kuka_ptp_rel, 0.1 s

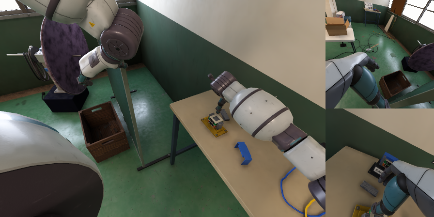R joints 72 10 -73 79 24 -97 103, 779 79 92, 6 9 -99, 75 -66 -2, 68, tips 22 14 153, 30 102 155, 6 102 155. L joints -1 140 -3 142 -93 78 39, 402 496 375, 53 39 -75, 76 -61 22, 119, tips 21 13 152, 30 -130 154, 6 -130 154. Torso joints 553. Base. Camera 116 45 685, 58 39 -72, 56 -83 0

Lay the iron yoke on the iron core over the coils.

R: PTP_REL {A1 0.18, A2 -1.63, A3 0.05, A4 -3.87, A5 -0.14, A6 -0.20, A7 -0.02}
R: GRIP(67.8)
